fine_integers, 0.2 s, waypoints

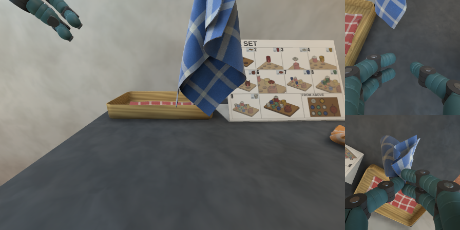R 416 -56 1137, 0 0 -100, -57 82 0, 0, tips 0 -7 144, 12 6 145, -12 6 145. L 377 151 1031, 13 -67 -73, -98 -19 0, 18, tips 0 18 145, 12 -17 147, -12 -17 147. Base. Head 0 23. Camera 192 0 974, 92 0 -39, 0 -100 0
41607,-5608,113674,-9326,29962,20,0,0,-653,14359,1151,615,14550,-1151,563,14512,37701,15100,103145,19637,-16271,7862,1824,0,1835,14524,1151,-1700,14674,-1152,-1698,14692,0,0,0,-2,3993

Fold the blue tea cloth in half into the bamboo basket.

42296,-5899,114167,-7070,30579,15,0,0,-62,14068,1152,249,14392,-1151,184,14335,38205,14579,103246,19301,-15678,8460,1848,0,1876,14597,1152,-1711,14669,-1152,-1710,14688,-1,18,-2,-2,4005
